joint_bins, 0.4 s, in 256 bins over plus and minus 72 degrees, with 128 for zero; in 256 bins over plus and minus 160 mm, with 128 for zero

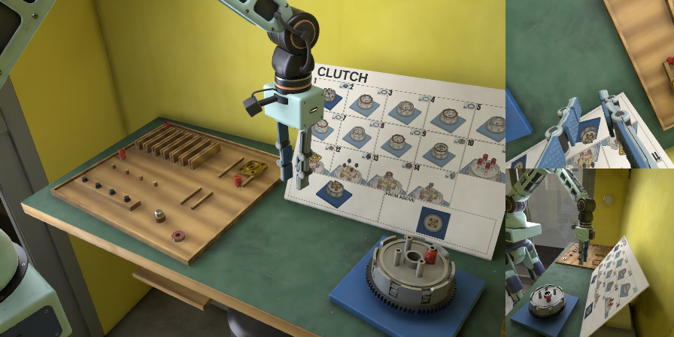R joints -6 44 -21 89 18 50 -15, 576 -81 117, 0 -1 -100, 10 100 -1, 31. Torso joints 400. Base. Camera 8 -545 610, 59 60 -54, 69 -72 -6

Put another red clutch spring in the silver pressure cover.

115 129 134 129 124 125 131 58 128 128 128 128
